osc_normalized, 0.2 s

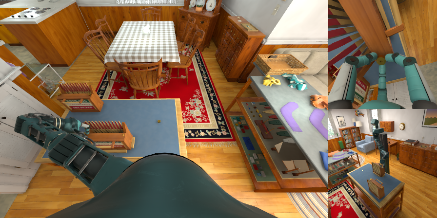R 370 477 1065, 6 0 -100, -58 81 -4, 24, tips 0 -23 153, 15 8 151, -18 10 152. Base. Camera 103 2 1692, 59 1 -81, 1 -100 0

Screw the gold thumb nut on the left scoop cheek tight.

[0.000, 0.000, 0.000, 0.000, 0.000, 0.000, 0.66, 0.000, 0.006, 0.000, 0.000, 0.000, 0.000, 0.000, 0.000, 0.000, 0.000, 0.000, 0.000]
